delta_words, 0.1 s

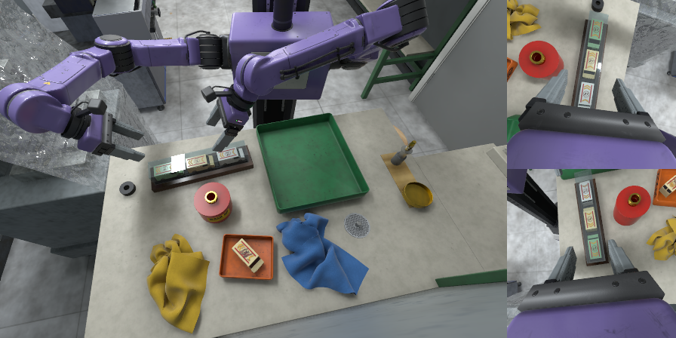R -314 488 355, 57 81 16, 26 0 -96, 60. L -120 515 409, -57 81 -16, -27 0 96, 84. Base. Camera 683, -2 87 50, 100 2 0

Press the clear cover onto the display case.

done
